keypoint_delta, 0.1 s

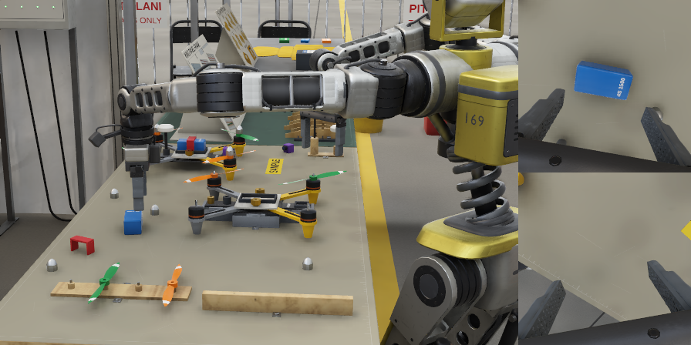R 156 525 2010, -1 100 1, -71 -1 70, 96. L -249 550 1687, 0 100 1, -7 0 100, 90. Base. Camera 619, 0 28 96, 100 0 0

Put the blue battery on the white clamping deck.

R500500500 L484501494496501498504499499 B500500500
